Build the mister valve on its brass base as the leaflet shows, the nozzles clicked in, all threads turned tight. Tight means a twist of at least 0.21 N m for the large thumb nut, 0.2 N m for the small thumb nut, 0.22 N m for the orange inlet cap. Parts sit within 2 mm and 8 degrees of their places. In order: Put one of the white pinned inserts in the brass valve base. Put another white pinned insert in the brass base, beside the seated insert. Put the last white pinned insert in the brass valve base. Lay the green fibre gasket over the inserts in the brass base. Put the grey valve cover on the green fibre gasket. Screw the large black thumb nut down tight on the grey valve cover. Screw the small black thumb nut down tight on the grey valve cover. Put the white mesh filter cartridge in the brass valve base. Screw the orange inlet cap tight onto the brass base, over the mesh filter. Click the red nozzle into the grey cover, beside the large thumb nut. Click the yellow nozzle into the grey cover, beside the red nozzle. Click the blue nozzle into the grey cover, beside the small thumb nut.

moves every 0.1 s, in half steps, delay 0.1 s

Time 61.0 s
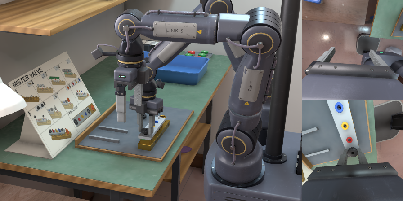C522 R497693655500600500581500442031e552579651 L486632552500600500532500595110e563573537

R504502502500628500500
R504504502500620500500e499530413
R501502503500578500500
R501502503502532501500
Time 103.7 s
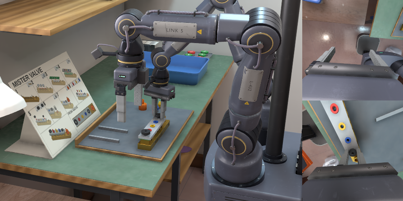C522 R509694692500600500432500573024e564579695 L486632552500600500532500595110e563573537

R502500501500628500500
R502500501500628500500e487490462
R504500500500626500500
R504500500500628500500
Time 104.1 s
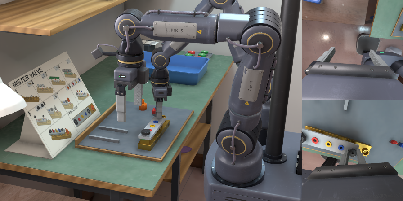C522 R509694692499600500504500600024e562577689 L486632552500600500532500595110e563573537

R504500500500628500500
R503500499498628499500
R503500499498628499500
R503500499500628500500
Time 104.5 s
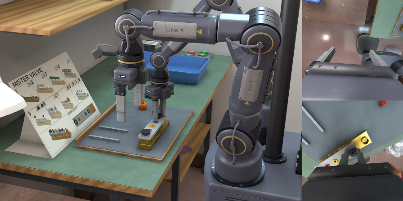C522 R509694692500600500581500559024e560576682 L486632552500600500532500595110e563573537

R503500499500626500500
R503500499500628500500
R503500499499626502500
R503500499500626500500
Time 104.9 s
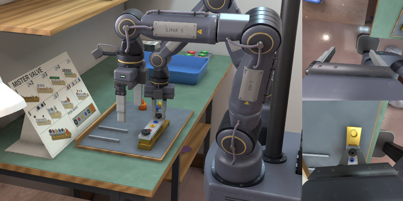C522 R510694692500600500597500474024e557576673 L487632552500600500532500595110e563573537

R503500499500628500500
R503500499500626500500
R503500499500626500500
R502500501500626500500
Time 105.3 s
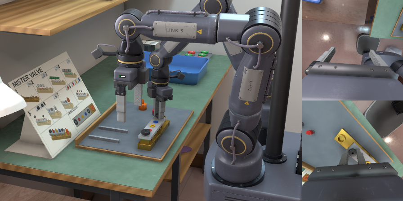C522 R510694692499600500539500408024e554577662 L486632552500600500532500595110e563573537

R502500501500626500500
R502500501500620500500
R502500501500578500500
hold
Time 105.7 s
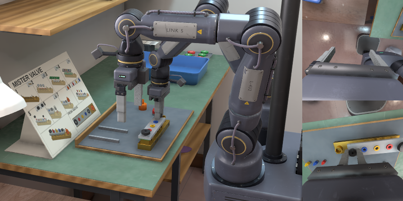C522 R510694691499600500458500409024e549582650 L486632552500600500532500595110e563573537

hold
R502500501500500500500
hold
R502500501500500500511
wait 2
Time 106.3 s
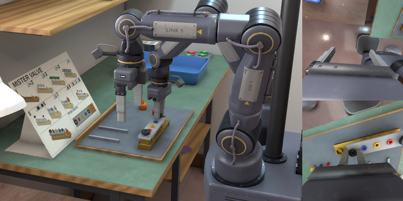C522 R510694691499600500452500412024e548582648 L486632552500600500532500595110e563573537

hold
R502498501500498500500
R502498501500488500500
R502498501500472500500
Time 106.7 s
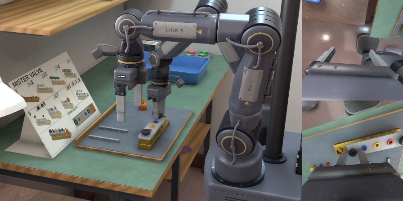C522 R509694692500600500453500412035e548583648 L486632552500600500532500595110e563573537

R504500502500434500500
R504500502500400500500
R502498501500380500500
R502498501500378500500
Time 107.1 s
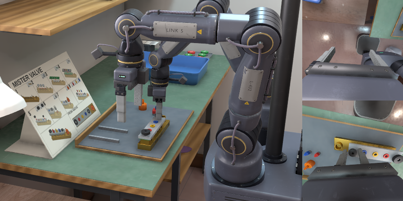C522 R510694692500600500504500400035e550580654 L486632552500600500532500595110e563573537

R502498501499378502500
R502498501500376500500
R502498501500376500500
R500498500500376500500
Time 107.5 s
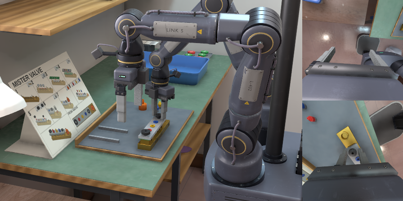C522 R510694692500600500579500438035e555577665 L487632552500600500532500595110e563573537

R502498501500376500500
R503498499500376500500
R503500499500376500500
R502500501500378500500
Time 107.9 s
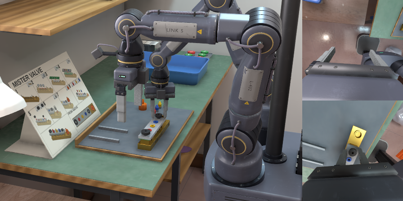C522 R509694692500600500598500522035e558576676 L486632552500600500532500595110e563573537

R502500501500378500500
R503498499500378500500
R503498499500378500500
R503498499500378500500
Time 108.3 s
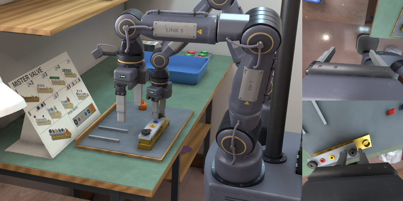C522 R509694692500600500546500589035e561576684 L486632552500600500532500595110e563573537

R502500501500378500500
R500500500500374500500
R500498500499378502500
R503498499500378500500
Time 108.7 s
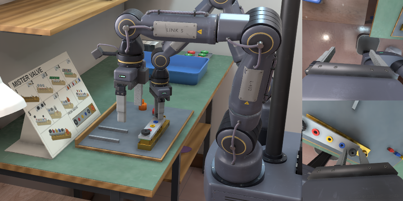C522 R509694692500600500462500592035e563578691 L487632552500600500532500595110e563573537

R504500500502378501500
R503500499502376501500
R502498501500376500500
R502498501500374500500
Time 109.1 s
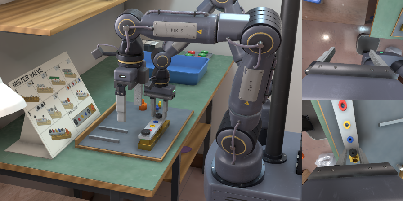C522 R510694691500600500402500521035e565580699 L487632552500600500532500595110e563573537

R502500501500376500500e505508519
R503500499500376500500
R503498499500376500500
R502498501502374501500
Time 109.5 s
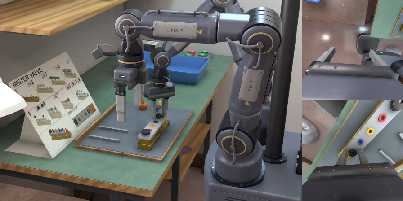C522 R510694691500600500415500447035e566581702 L487632552500600500532500595110e563573537

R502500501501378503500
R503500499500384500485
R503500499500416500500
R500498500500456500500
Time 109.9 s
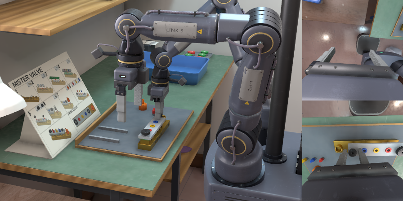C522 R510694692500600500483500402035e567584707 L487632552500600500532500595110e563573537

hold
R500498500500506500500
R500498500500550500500
R500498500499594502500
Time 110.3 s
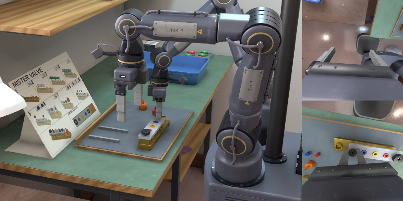C522 R510694692500600500489500401025e567585708 L487632552500600500532500595110e563573537

R500498500499620502500
R500498500500626500500
R502498501500630500500
R502498501500630500500
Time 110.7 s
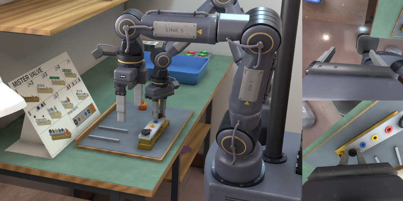C522 R510694691500600500413500451025e566582703 L486632552500600500532500595110e563573537

R502498501500626500500
R502498501499628502500
R502498501499628502500
R502498501500626500500
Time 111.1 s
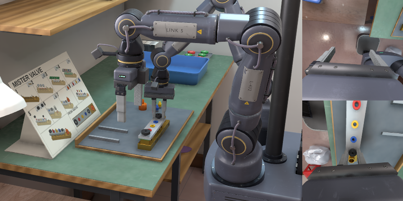C522 R509694691499600500404499526025e565580699 L486632552500600500532500595110e563573537

R502498501500628500500
R502500501500630500500
R502500501498628499500
R504500502498628499500
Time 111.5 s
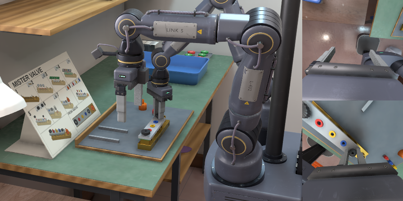C522 R509694692499600500461499592025e563578693 L487632552500600500532500595110e563573537

R504500500498626499500e488492460
R504500500500626500500
R504500500500628500500
R504500500500628500500
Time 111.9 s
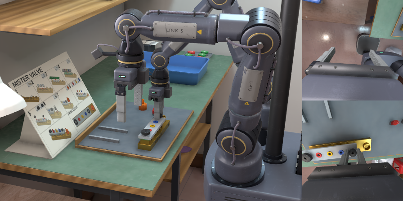C522 R509694692499600500548500588025e561577685 L486632552500600500532500595110e563573537

R503500499498626499500
R503500499498628499500
R503500499500628500500
R503500499500628500500
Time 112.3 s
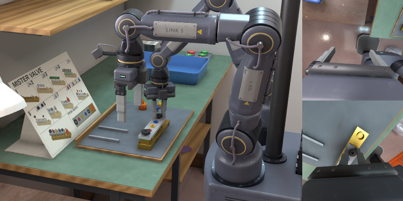C522 R509694692500600500598500519025e559576677 L487632552500600500532500595110e563573537

R503500499500628500500
R503500499500626500500
R503500499500626500500
R503500499500626500500
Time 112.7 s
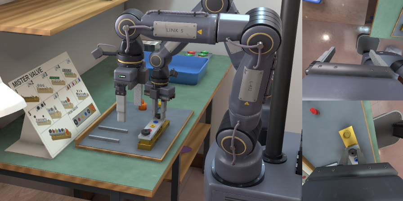C522 R510694692500600500576500435025e555577667 L487632552500600500532500595110e563573537

R503500499500628500500
R502500501500626500500
R502500501500626500500
R502500501500618500500
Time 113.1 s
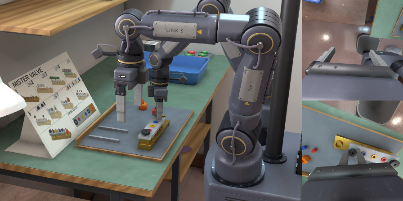C522 R510694692500600500496500400025e551579655 L486632552500600500532500595110e563573537

R502500501500578500500
R502500501500530500500
hold
hold
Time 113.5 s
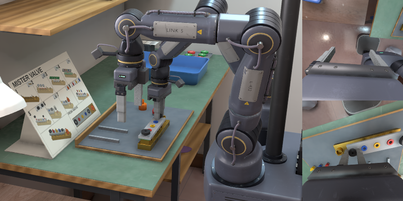C522 R510694691500600500452500412025e548583648 L487632552500600500532500595110e563573537

R502500501500500500510
hold
hold
hold
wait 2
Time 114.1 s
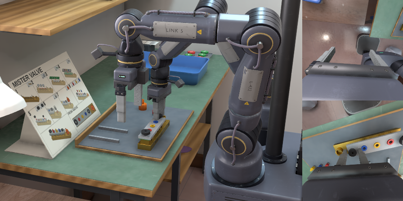C522 R509694691500600500452500412035e548583648 L486632552500600500532500595110e563573537

R502498501500498500500
R502498501500488500500
R502498501500472500500
R504498502500434500500
R504498502500400500500
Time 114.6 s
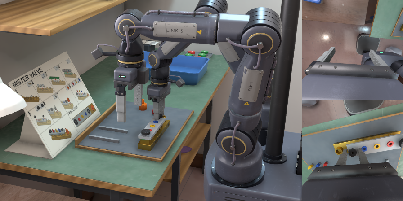C522 R509694692500600500460500408035e548582649 L486632552500600500532500595110e563573537

R502498501499378502500
R502500501499378502500
R502498501500374500500
R502498501502378501500
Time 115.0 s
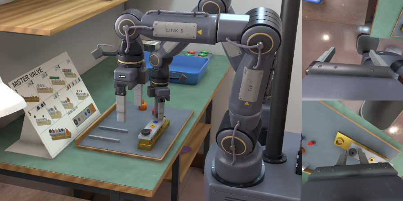C522 R510694692499600500537500407035e553578660 L486632552500600500532500595110e563573537

R500498500502376501500
R503500499500376500500
R502498501500376500500
R502498501500376500500
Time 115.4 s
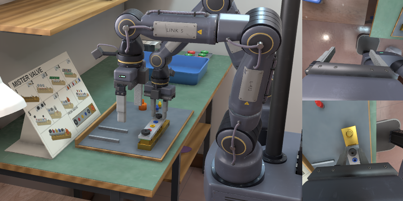C522 R510694692500600500594500467035e556576670 L487632552500600500532500595110e563573537

R500498500500378500500
R501500498500376500500
R502500501500378500500
R503500499500376500500
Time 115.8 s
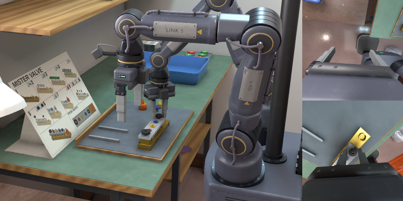C522 R509694692499600500586501552035e560576680 L486632552500600500532500595110e563573537

R503498499500376500500
R503498499500376500500
R502498501502376501500
R502500501502374501500
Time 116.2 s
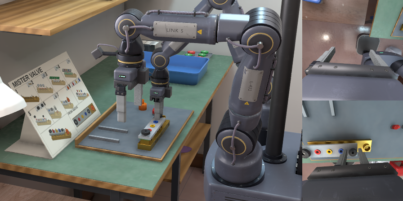C522 R509694691500600500516500599035e562577688 L487632552500600500532500595110e563573537

R503500499500378500500
R503500499500376500500
R502498501500376500500
R502498501500376500500
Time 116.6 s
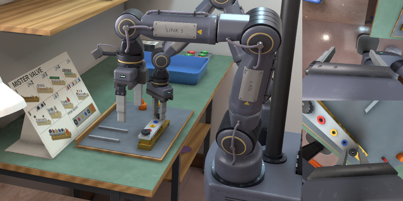C522 R509694691499600500435500576035e564579694 L487632552500600500532500595110e563573537

R502498501500376500500
R503500499502376501500
R503500499502374501500
R503500499500374500500
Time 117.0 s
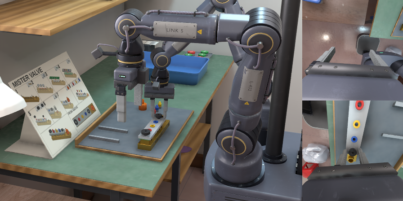C522 R510694692500600500400500499035e565581700 L487632552500600500532500595110e563573537

R502498501500376500500
R502498501500376500500
R502498501500378500500
R502500501500384500478
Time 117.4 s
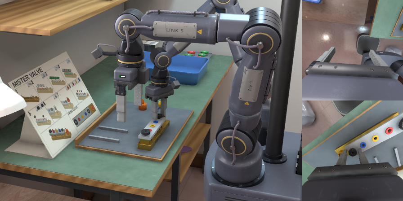C522 R510694692500600500437500422035e567583706 L487632552500600500532500595110e563573537

R500500500499418502500
R503500499499456502500
R503498499
R503498499500506500500
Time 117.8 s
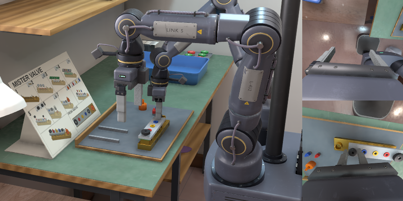C522 R509694692499600500492500400025e568585709 L487632552500600500532500595110e563573537

R503498499500548500500
R503498499500590500500
R503498499500616500500e491484470
R503498499498620499500
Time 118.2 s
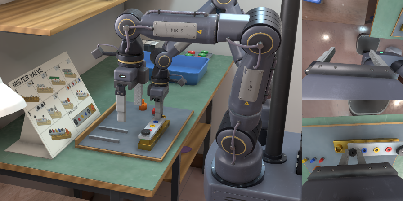C522 R509694692499600500464500407024e567584707 L487632552500600500532500595110e563573537

R503498499498620499500
R503498499498622499500
R503498499498620499500
R503498499498622499500
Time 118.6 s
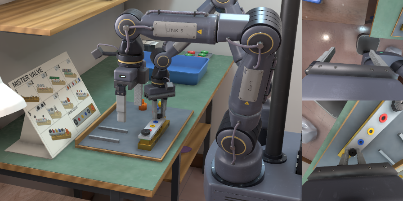C522 R509694692499600500406499466024e566581702 L486632552500600500532500595110e563573537

R503498499500622500500
R503498499500622500500
R503498499500620500500
R503498499497620501500
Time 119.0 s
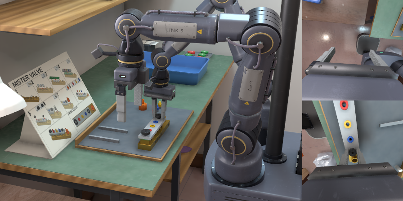C522 R509694692500600500418499557024e564579695 L486632552500600500532500595110e563573537

R503498499497622501500
R502498501500622500500
R502498501500620500500
R502500501498622499500e486492462
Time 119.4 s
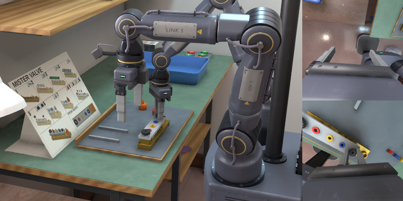C522 R509694692499600500478500597024e563578691 L487632552500600500532500595110e563573537

R502500501498624499500
R502500501498622499500
R502500501498622499500
R502500501500620500500
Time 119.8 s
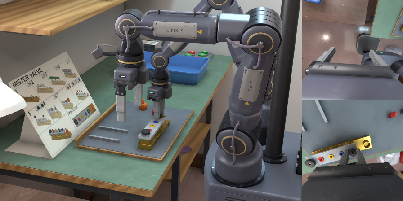C522 R509694692500600500560500580024e560576683 L487632552500600500532500595110e563573537

R502500501500620500500
R502500501499620502500
R502500501500620500500
R502500501500622500500
